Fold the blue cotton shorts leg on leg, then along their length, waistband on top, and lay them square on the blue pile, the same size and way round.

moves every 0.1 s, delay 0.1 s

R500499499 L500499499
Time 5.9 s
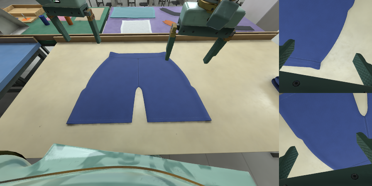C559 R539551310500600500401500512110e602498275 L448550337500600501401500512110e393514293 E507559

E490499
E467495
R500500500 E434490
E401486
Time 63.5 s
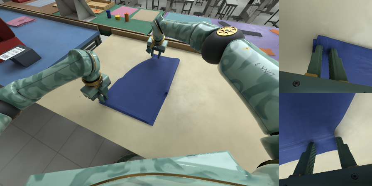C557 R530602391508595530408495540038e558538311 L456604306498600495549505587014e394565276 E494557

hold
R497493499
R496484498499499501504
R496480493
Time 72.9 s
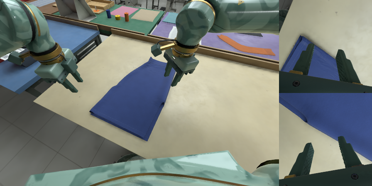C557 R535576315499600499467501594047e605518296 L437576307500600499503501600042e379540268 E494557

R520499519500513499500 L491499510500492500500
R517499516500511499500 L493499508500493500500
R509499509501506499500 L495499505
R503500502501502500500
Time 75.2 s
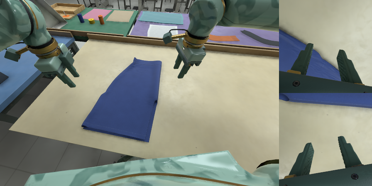C557 R545576324499600500489500599047e609519295 L433576312500600499490501599046e379539264 E494557

B509529434
B508526441
B506522451
B505516463
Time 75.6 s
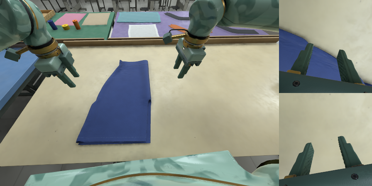C557 R545576324499600500489500599047e609519294 L433576312500600499490501599046e379539265 E494557

B503510476
B501504490
hold
hold
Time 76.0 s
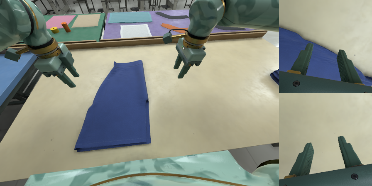C557 R545576324499600500489500599047e610519292 L433576312500600499490501599046e379539268 E494557

hold
hold
R492500509500500501500 L507500510500500499500
R483501519 L514501522
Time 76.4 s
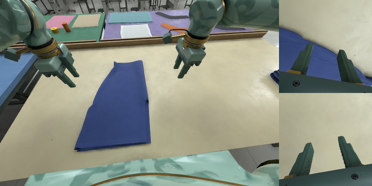C557 R544576324499600500489500599047e610519292 L433576313501600499490501599046e379539268 E494557

R477504527500500502500 L518503531501500498500
R474505531500500503500 L521505535501500497500
R471507532500500503500 L524507538501500497500
R468509534500500503500 L527508540502500497500
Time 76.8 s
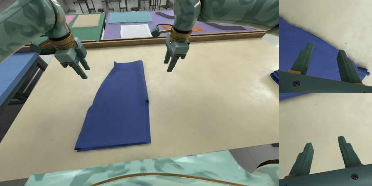C557 R534577337496600499489500599047e600520299 L441578327504600499490501599046e388541277 E494557

R465511535500500504500 L530510542502500496500
R464513535500501504500 L530512542502500496500
R465514533500501503500 L530514540502499496500e544515521
R466515530501500503500 L529514538502499497500
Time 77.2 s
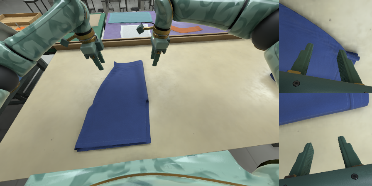C557 R519583352491600498490501599047e582524307 L454583346509600500490501599046e404546289 E494557

R469516527501500504500 L528516534502500497500
R472517523501500504500 L526517529502500497500
R475516520501500503500 L522516524501500497500
R480513515501500502500 L517513519
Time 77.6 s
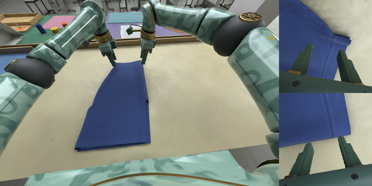C557 R505591364487599498489501599047e563531311 L466591360514599500489501599046e424550296 E494557

R489508508 L510506510502500499500
L504501503
hold
hold
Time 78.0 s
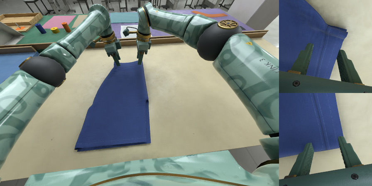C557 R501593367485599498489500599047e553534311 L469593364515599501490500599046e432549297 E494557

hold
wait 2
L500498499
hold
hold
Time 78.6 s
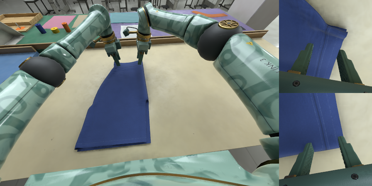C557 R501593367485599499489500599047e553534311 L469593364515599502490500599046e432549297 E494557

hold
R500503499 L500504500
R500508499500500500503 L500509500500500501503
R500512499500500499500 L499513499
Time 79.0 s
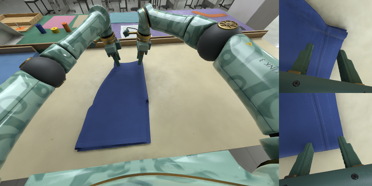C557 R501595367485599499489500599047e553535311 L469595364515599502490500599046e432550297 E494557

R499513499 L499514499
R499512499500500499500 L499512499500500501500
R500510499 L500510499
R500505499 L500505500
